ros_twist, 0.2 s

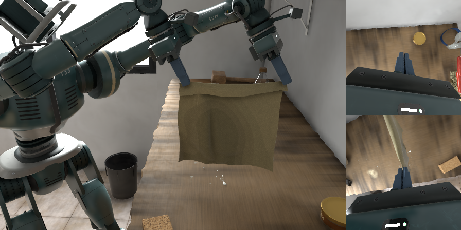R 463 221 1200, 28 33 -90, 63 -77 -9, 2. L 645 398 1200, 48 20 -85, 38 -92 0, 2. Camera 960 -298 1417, -66 63 -40, 70 72 -2

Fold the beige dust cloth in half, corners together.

right_twist: {linear: {x: 0.000, y: 0.000, z: 0.000}, angular: {x: 0.00, y: 0.00, z: 0.00}}
right_gripper: {position: 0.000}
left_twist: {linear: {x: 0.000, y: 0.000, z: 0.000}, angular: {x: 0.00, y: 0.00, z: 0.00}}
left_gripper: {position: 0.000}
